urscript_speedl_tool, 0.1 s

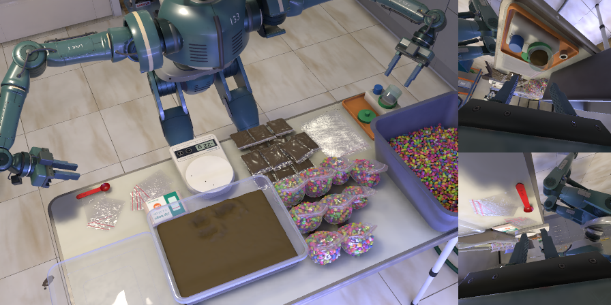R -468 1125 905, 75 59 29, -37 0 93, 27. L 528 1094 1257, -51 71 -48, 69 1 -72, 64. Base. Camera 1233, -1 76 65, 100 2 0

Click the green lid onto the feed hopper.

speedl(in_tool([0.000, 0.000, 0.000, 0.00, 0.00, 0.00]), a=5) # right
rq_move(193) # right
speedl(in_tool([0.035, 0.005, 0.043, 0.00, 0.00, 0.00]), a=5) # left
rq_move(106) # left
set_base([0.000, 0.000, 0.00])
